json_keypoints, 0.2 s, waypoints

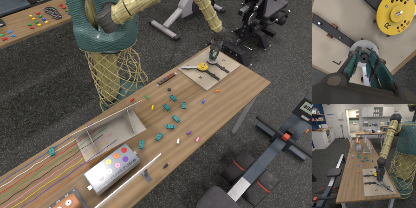R 815 34 64, 0 0 -100, -95 33 0, 25. Base. Camera 605 -1424 1232, -11 60 -79, 98 19 0
{"arm": {"points": [814.8, 34.2, 184.1, 836.1, 26.9, 64.1, 793.8, 41.5, 64.1]}, "base": [0.0, 0.0, 0.000]}

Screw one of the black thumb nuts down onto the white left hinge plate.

{"arm": {"points": [814.9, 35.1, 181.8, 839.9, 26.0, 61.6, 788.0, 43.8, 62.0]}}
